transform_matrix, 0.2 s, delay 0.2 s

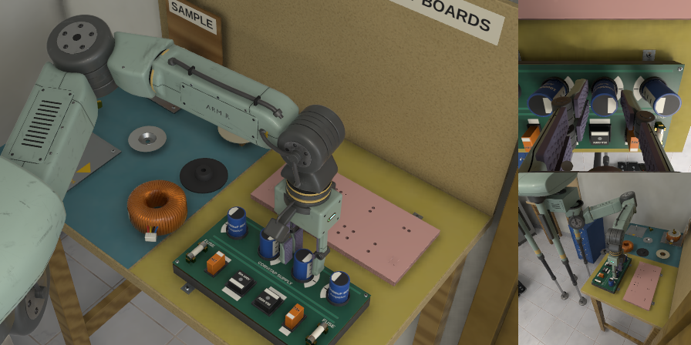R 562 -272 73, 1 0 -100, -21 -98 0, 38. Base. Camera -123 -556 1008, 62 33 -71, 47 -88 0
matrix: 0.977 -0.211 0.006 0.562 -0.211 -0.977 -0.003 -0.272 0.006 0.002 -1.000 0.073; gripper: 0.038
base: 0.000 0.000 0.000

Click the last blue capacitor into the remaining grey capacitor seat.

matrix: 0.977 -0.212 0.005 0.562 -0.212 -0.977 -0.003 -0.272 0.005 0.002 -1.000 0.077; gripper: 0.043
